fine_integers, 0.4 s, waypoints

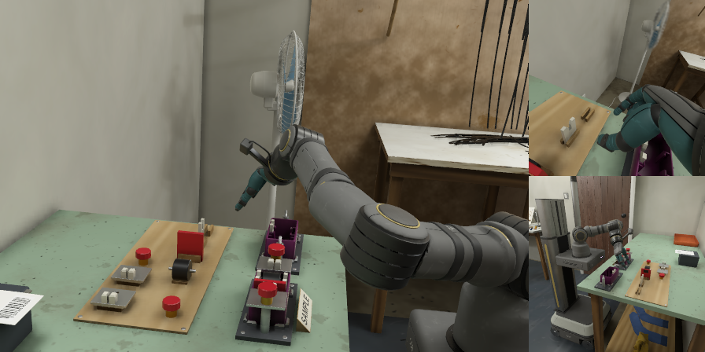R 495 -260 108, 55 -2 -83, -4 -100 0, 24, tips 13 14 104, 12 65 105, 5 36 62. Base. Camera 386 771 485, 6 -95 -30, -99 -8 6
49535,-26040,10786,29954,-618,9053,2414,1298,1369,10434,1242,6467,10500,510,3618,6185,0,0,0

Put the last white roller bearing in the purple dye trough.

54118,-25652,10386,29920,-518,9222,2421,1276,1347,10433,1234,6484,10502,511,3616,6199,1,-7,0
